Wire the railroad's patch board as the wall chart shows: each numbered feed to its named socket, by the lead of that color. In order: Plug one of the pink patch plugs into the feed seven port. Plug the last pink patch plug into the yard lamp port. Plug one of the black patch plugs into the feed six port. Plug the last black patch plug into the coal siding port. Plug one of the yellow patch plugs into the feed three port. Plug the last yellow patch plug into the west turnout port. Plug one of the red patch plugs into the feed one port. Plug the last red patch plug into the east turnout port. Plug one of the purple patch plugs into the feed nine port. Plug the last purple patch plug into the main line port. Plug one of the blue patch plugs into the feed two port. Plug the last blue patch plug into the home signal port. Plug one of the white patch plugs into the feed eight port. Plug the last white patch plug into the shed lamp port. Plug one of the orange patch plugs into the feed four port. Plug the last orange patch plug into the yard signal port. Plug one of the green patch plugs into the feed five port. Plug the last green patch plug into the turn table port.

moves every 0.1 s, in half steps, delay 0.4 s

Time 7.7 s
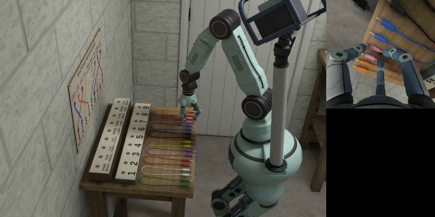C535 R537805662498600500401498511035t500455647i514507647m486507647e567665634

Rt500499499
hold
R500502500
Rt500498500i497498500m503498500
Rt500501501
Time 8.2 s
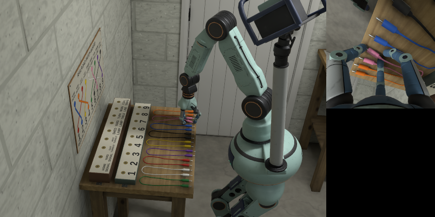C535 R537808662498600500401498511034t500455647i514507647m486507647e564667636

Rt500502502i496498500m504498500
Rt500503502i496498499m504498499
Rt500503502i495498499m505498499
Ri496498498m504498498
Rt500502500
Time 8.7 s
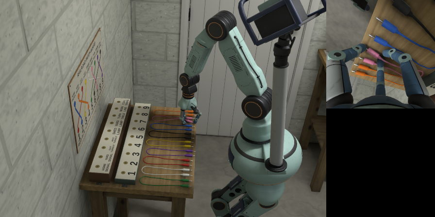C535 R537808662498600500401498511033t500454646i512506647m488506647e564667636

Rt500499498i497498498m504498498
Rt500497498i496498498m505497498
Rt500497498i495498498
Rt500498498i497499499
Rt500500499i499500500m501500500
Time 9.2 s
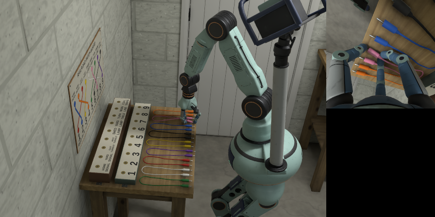C535 R537808662499600500401499511024t500456648i507504646m493504646e564667636

Rt500502500m501501500
Rt500504502i499501500
Rt500502502m501501499
R499500499500498497500t500502502
R496502499497498483500t500503502
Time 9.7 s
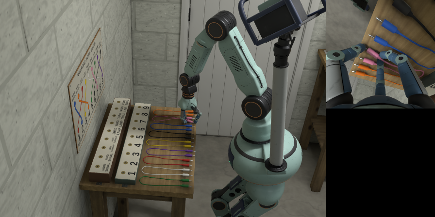C535 R537809662498600500401498511024t500453645i506502646m494502646e564667636

R496502499495500468500t500503501
R496500501498500459500t500502500
R497498503499500458500t500499499
R497500500498500456500t500498499
R497500500495500456500t500498499
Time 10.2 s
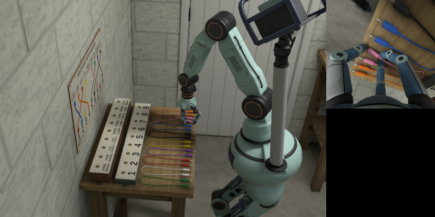C535 R537808662504600499401504510023t500456648i506503646m494504645e563668636

R497500500495500456500
R497502500496500458500
R497502500496500458500
R499502499497500460500
R499502499498500476500
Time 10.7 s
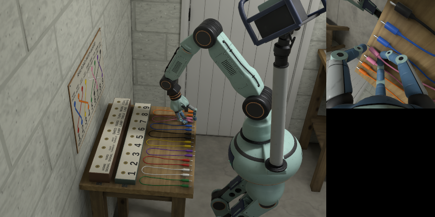C535 R537808662542591496410542509023t500456647i506504646m494504645e550678638

hold
hold
hold
hold
Rt500508500
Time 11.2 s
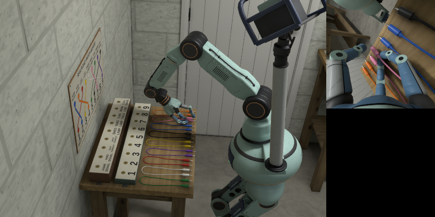C535 R537807662570571493430571508023t500455647i506504646m494504645e538693641

Rt500503502
Rt500503502
Rt500503502
Rt500503502
Rt500504501
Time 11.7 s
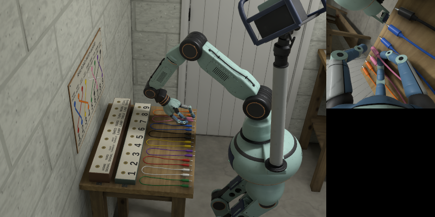C535 R538807662570571493430571508021t500459647i506504646m494504645e538693641

Rt500504501
Rt500505501
Rt500506500
Rt500507500
Rt500507499
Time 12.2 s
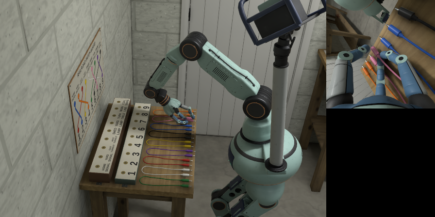C535 R538807662570571493430571508018t500463650i506504646m494504645e538693641

Rt500507499
Rt500507499
Rt500507499
Rt500507499
Rt500507499i499499499m501499500
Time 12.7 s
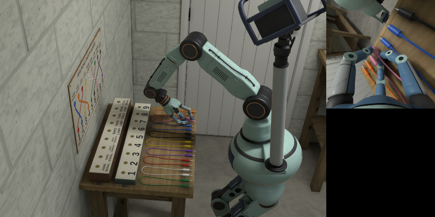C535 R538807662570571493430571508012t500473650i506504646m494504645e538693641

Rt500507499i499498499m501498500
R500494500t500508498i498496498m501496500
R500490500t500510497m501494499
R501482501t500512495i497494497m502493497
R501474501t500512494i497494497m502493497
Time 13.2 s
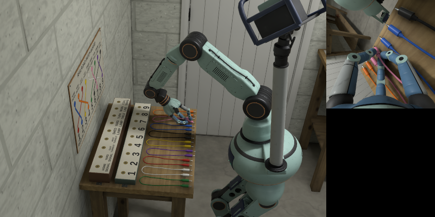C535 R538807662570571493430571508007t500480649i506505646m494505646e538693641

R500468500t500512494i497494497
R499466499
R500472500
R500478500
R500488500
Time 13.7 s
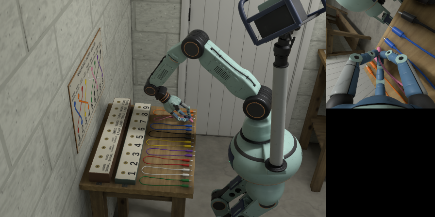C535 R538803662570571493430571508003t500487647i506502645m493503647e539691640

hold
hold
R500490500
R497476500500502500500
R490456499506508503500
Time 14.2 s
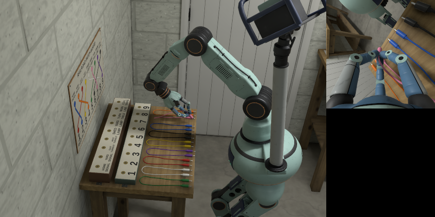C535 R538797662570571493430571508002t500487647i506502645m493503647e542687639

R479440499516516507500
R459438496530530515500
R439446494540544522500
R425462491544554526500
R416478491543558528500
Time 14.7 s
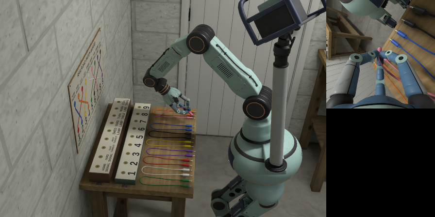C535 R536790662569572492429569513002t500487647i506502645m493503647e544684638

R415488490539562526500
R414490492536566526500
R415492493532568528500
R416494491527568526500
R416496491523570525500
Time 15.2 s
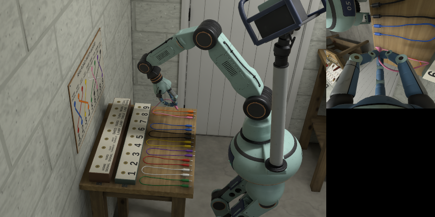C535 R517780660549587496436540566002t500487647i506502645m493503647e550676632

R414500492520572525500
R414502492516572524500
R416502491513572524500
R425506494509570522500
R438510495505562518500
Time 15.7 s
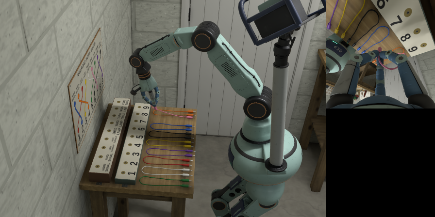C535 R496778658528596497480509597002t500487647i506502645m493503647e548677631

R459520496502542513500
R477532498500522508500
R493538499500510503500
R504540499
R507532498
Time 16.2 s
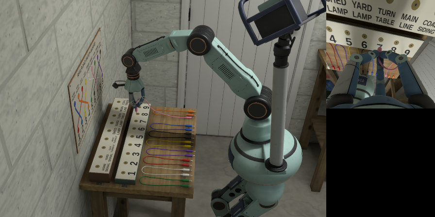C535 R473780657505600497546501589002t500487647i506502645m493503647e544682631

R507520498
hold
hold
hold
R506506503
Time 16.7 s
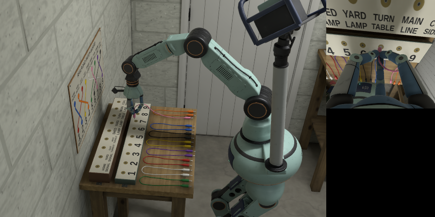C535 R472789656503600497552501586002t500487647i506502645m493503647e541685631

R509512506
R509512506
R506508503
R506508500
R504508499
R503506500
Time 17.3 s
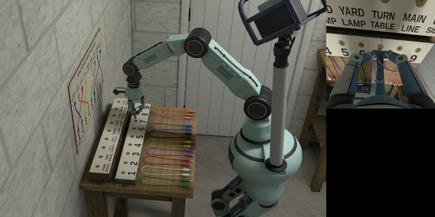C535 R473790656503600497552501586002t500487647i506502645m493503647e541685632

hold
hold
R500504500t500503499i499501501m503500499
R500508500t500508496i493498497m510496495
R497512500t500510495i491496495m512494493
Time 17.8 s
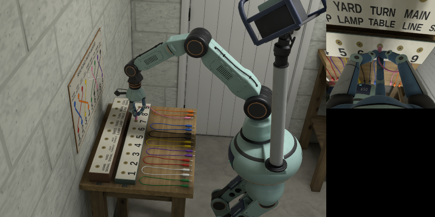C535 R474793657503600497551501586002t500487647i506502645m492503647e541685632

R497514500t500507497i495497497m508496496
R499518499
R500518500
R500520500
R501524499
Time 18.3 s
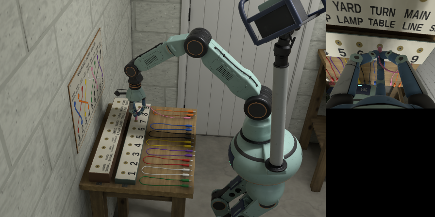C535 R474793657503600497552502586002t500488647i505503645m493504647e541685632

R501526499
R503524500
R503528500
R500502500
hold
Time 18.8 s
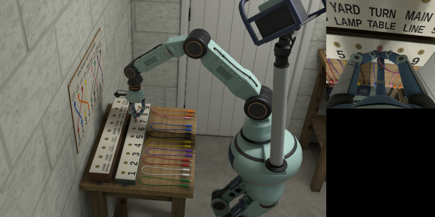C535 R474795657503600497552502586002t500488647i506503645m494504646e540686632

R500504500
hold
Ri494497497m507495496
Rt500508496i493496496m509494494
R503502500t500509496i492495495m510493494
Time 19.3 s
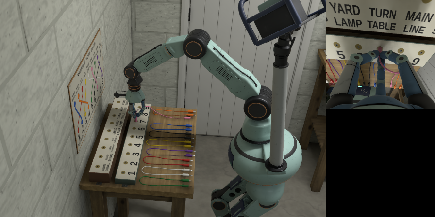C535 R473795657503600496552502586002t500488647i506503645m494505647e540687632

R503500500t500510495i491495494m511493493
R503498500i489494494m512492493
Rt500511494i488494493m512492491
Rt500512494i487493492m513491491
Rt500513493i486493491m514491490
Rt500514492i485492490m515490489
Rt500495499i504502500m496502500
hold
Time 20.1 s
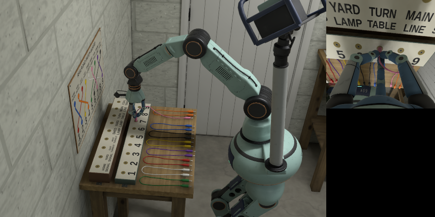C535 R474795657503600497552501586001t500488647i506503645m495504646e540686632

hold
Rt500495499i503502500m496502500
Rt500495499i504503500m496502500
Rt500493500i504503501m496502501
Rt500491501
Rt500490502
Rt500490501m499500500
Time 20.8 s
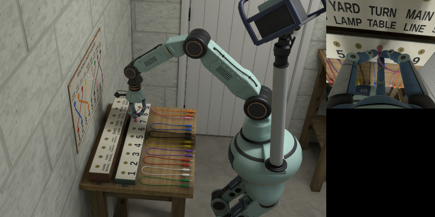C535 R474795657503600497552501586010t500482646i510504645m491506646e540686632

Rt500491501m499500500
Rt500491500
Rt500491500
Rt500491500
R500498500
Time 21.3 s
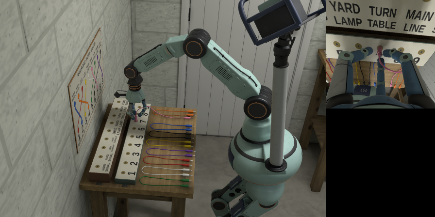C535 R474795657503600497552501586024t500469647i513507646m488508647e540686632

R500488500
R500474500
R500454500
R501444501500498500500
R507450501500488500500
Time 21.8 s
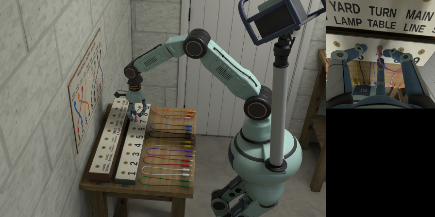C535 R474795657503600497552501586034t500456647i513507646m487508647e540686632

R517466503499474501500
R531486508497454503500
R547500512497436503500
R565506513497426503500
R578506517497424503500
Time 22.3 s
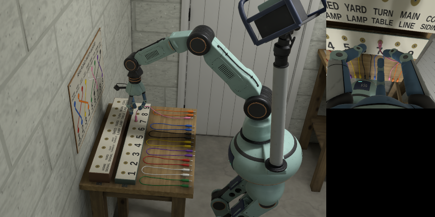C535 R475783657503600497548501588034t500455647i513507646m487508647e544681631

R585506518497424503500
R589508520497424503500
R589508520499426501500
R589508520500428503500
R589508520500428503500
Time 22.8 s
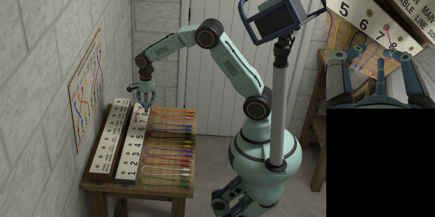C535 R487782659502600496500504600034t500455647i513507646m487508647e553673631

R588508518500430503500
R585508518501428501500
R581508517503428503500
R568514513503430503500
R552522509504436504500
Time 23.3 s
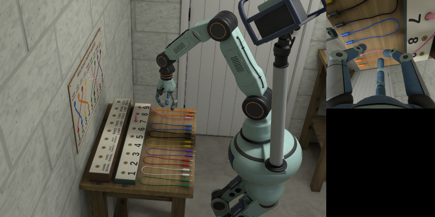C535 R513785665501600496431504572034t500455647i513507646m487508647e566665631

R535536506503450503500
R521548504503466500500
R509554506503484500500
R501550504
R499534504
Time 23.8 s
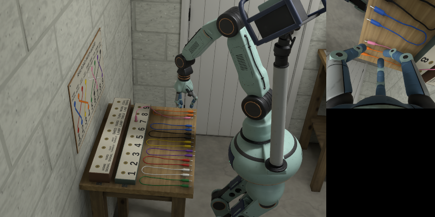C535 R533789669499600498401499516034t500455647i513507646m487508647e574661630

R499520504
R499510504
hold
hold
hold
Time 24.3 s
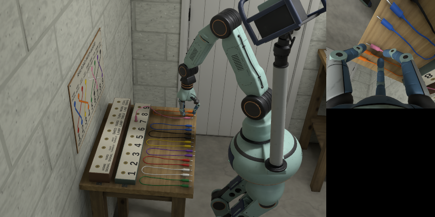C535 R536801670499600499400499501034t500455647i513507646m487508647e568665636

R501510499
R501520499
R500524500
R499522501
R500518500
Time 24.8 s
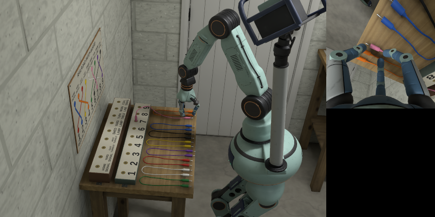C535 R536802670499600500400499501034t500455647i513507646m487508647e567666637

R500512500
R500506500
hold
Rt500501499
hold
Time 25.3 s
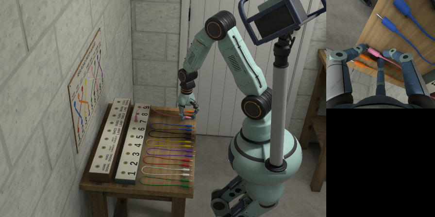C535 R536808670499600499400499501034t500455647i513507646m487508647e564669640

Rt500501499
hold
Rt500501501
Rt500500501
Rt500500502i497499500m503498500
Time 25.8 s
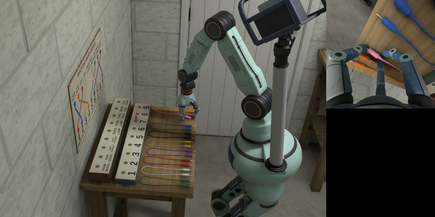C535 R536808670499600500400499501034t500455646i513507646m487508647e564669640

Rt500499501
hold
Rt500498500i497498500m503498500
Rt500498499i497498500m504498499
Rt500498498i497498500m504497499
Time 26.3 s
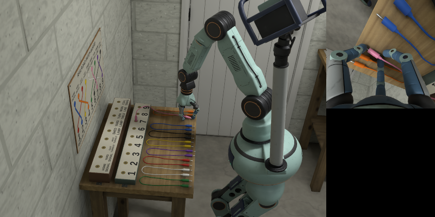C535 R536808670499600500400499501032t500456647i512507646m488507647e564669640

Ri496498499m504498499
Rt500500499
Rt500501500m502499499
Rt500501501
Rt500501501
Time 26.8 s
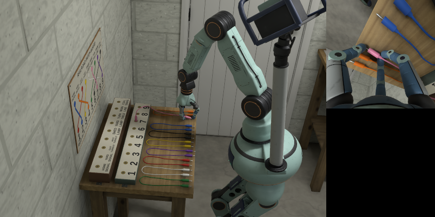C535 R536808670499600500400499501027t500454646i508505646m493504646e564669640

Rt500501501
Rt500502501
Rt500503501
R499500499500500489500t500504500
R496500499500500472500
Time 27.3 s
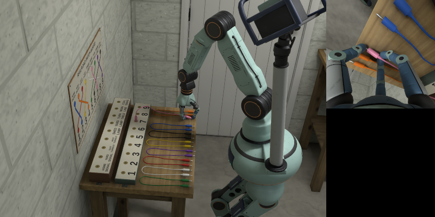C535 R536808670499600500400499501024t500454646i506504646m494503646e564669640

R496502499501500459500t500502499
R497502500501500456500t500498500
R497500500501500456500t500497500
R497498500502500458500
R497500500501500459500
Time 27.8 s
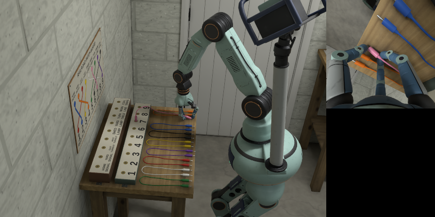C535 R536808670513599499401513501021t500458647i506504646m494503646e561671640

R497502500499500458500
R497502500499500458500
R497502500499500458500
R499502499501500470500
R499502499501500487500
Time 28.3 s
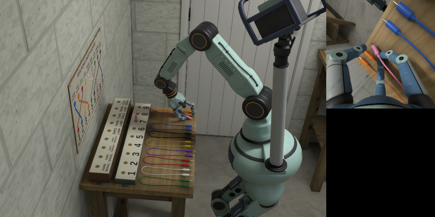C535 R536807670550586499414550501023t500456647i506504646m494503646e548682641

hold
hold
hold
Rt500503500
Rt500504502
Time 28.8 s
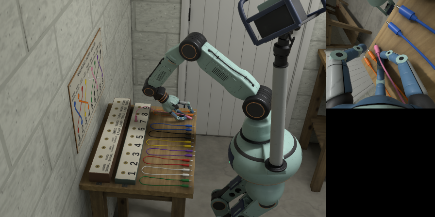C535 R536807670571571499429571501023t500455647i506504646m494503646e538695643

Rt500503502
Rt500503502
Rt500503502
Rt500504502
Rt500504502
Rt500506501
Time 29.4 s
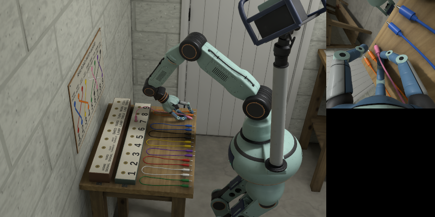C535 R536807670571571499429571501021t500459648i506504646m494503646e538695643

Rt500507500
Rt500508499
Rt500509499
Rt500508499
R500498500t500508499
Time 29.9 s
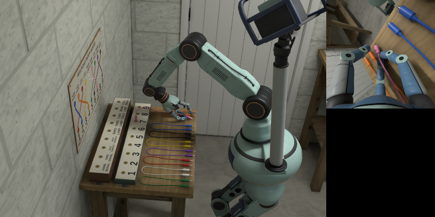C535 R536807670571571499429571501016t500466651i506504646m494503646e538695643

R500494500t500508499
R500490500t500508499
R500482500t500508498i499499500
R500474500t500510497i498498500
R500468500t500512495i498496499m500498500
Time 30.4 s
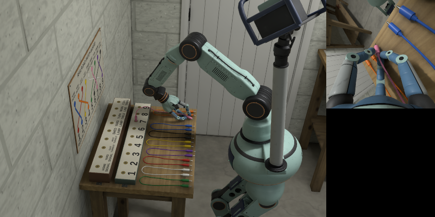C535 R536807670571571499429571501008t500478650i506504646m494503646e538695643

R500466500t500512494i497494497m500497499
R500470500499500499500t500512494i497493497
R500478500i498492497m501496499
hold
R501496501
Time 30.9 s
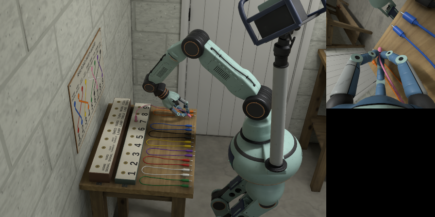C535 R536802670570571499429570501002t500487648i506505647m494504646e540691642

hold
R500500500
R499498499
R500490500
R500478500
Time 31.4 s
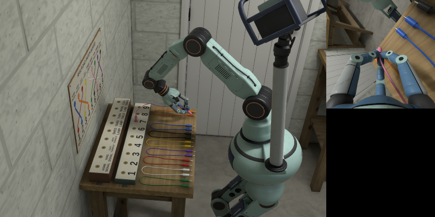C535 R536797670571571499429571500002t500489647i506505646m494503646e542688641

R494458497503500500500
R482436493506502503500
R457420487511508511500
R432416478519514518500
R410428469522516524500
R395448465522518527500
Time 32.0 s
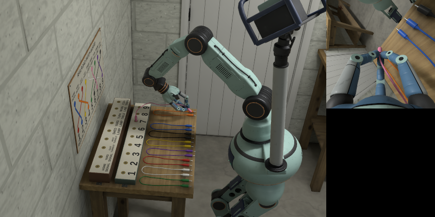C535 R536792670571571499429571501002t500489647i506505646m494503646e544686640

R389468462522522529500
R386482462520526531500
R386488462517528531500
R388492464515528531500
R388494464512530531500
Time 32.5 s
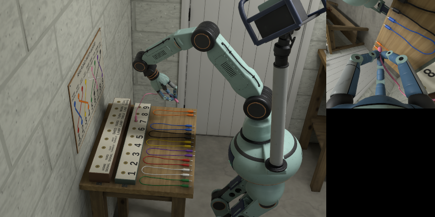C535 R516773664558582505420556521002t500489647i506505646m494503646e548678631

R388496464509532531500
R385498464506534531500
R386500465503534531500
R389502465502536530500
R393504466502536530500
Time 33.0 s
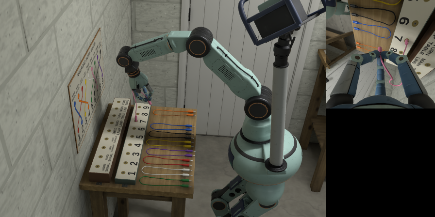C535 R485769654535593507417527549002t500489647i506505646m494503646e541683627

R412512470499532527500
R433522477497526520500
R459538488497516511500
R482550496499506507500
R496550501
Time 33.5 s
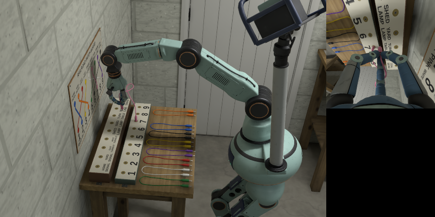C535 R456768646513599504431506573002t500489647i506505646m494503646e531696624

R503544506
R504534507500502500500
R503522506
hold
hold
